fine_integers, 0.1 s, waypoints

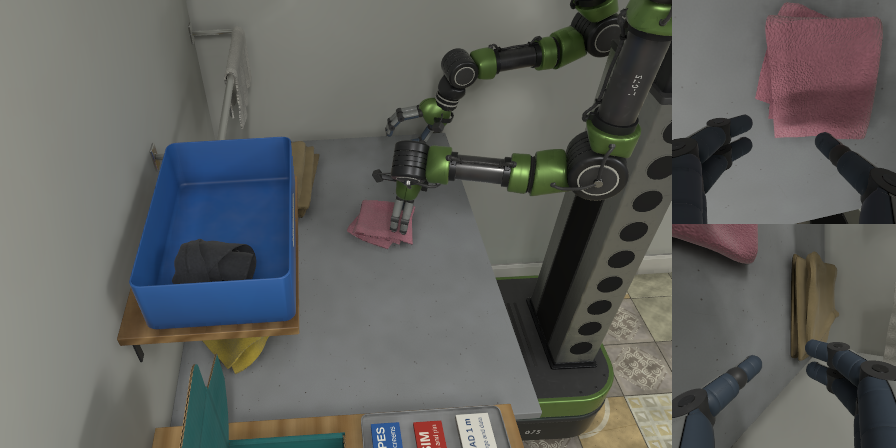R 392 -196 142, 82 1 -58, 58 0 82, 40, tips 0 -29 146, 12 28 146, -12 28 147. L 404 46 78, 9 -4 -100, -34 -94 1, 58, tips 0 38 145, 12 -37 146, -12 -37 146. Base. Camera 574 1041 1001, -1 -73 -68, -100 4 -3
39175,-19595,14202,16458,16486,8619,3996,0,-2923,14568,1152,2781,14647,-1152,2784,14660,40414,4616,7765,30667,-5344,1426,5768,0,3784,14541,1151,-3703,14644,-1152,-3685,14646,0,0,0

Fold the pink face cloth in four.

39215,-19607,14183,16461,16552,8603,4005,0,-2930,14564,1151,2792,14641,-1152,2795,14654,38377,2622,4820,31019,-4257,391,4893,0,3284,14540,1152,-3203,14644,-1151,-3185,14646,-1,2,-2
